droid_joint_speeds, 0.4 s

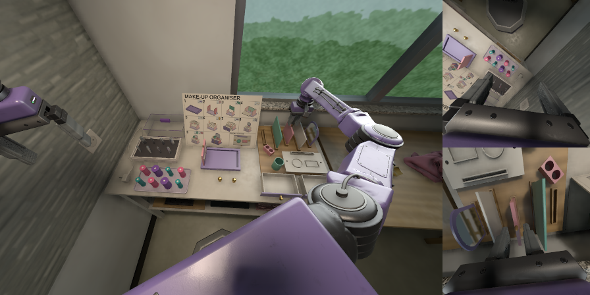R joints 57 76 118 62 -64 -100 43, 468 -642 149, 0 0 -100, 48 88 0, 30. L joints 151 45 56 102 -9 -118 86, 437 208 469, 0 0 -100, 0 100 0, 94. Torso joints 784. Base. Head -26 54. Camera 115 -32 730, 52 -25 -81, -43 -90 0

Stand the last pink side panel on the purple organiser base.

[-0.15, -0.07, 0.02, -0.08, -0.07, 0.20, -0.10, 0.68, 0.00, 0.00, 0.00, 0.00, 0.00, 0.00, 0.00, 0.00, -0.001, 0.000, 0.000, 0.000, 0.00, 0.00]
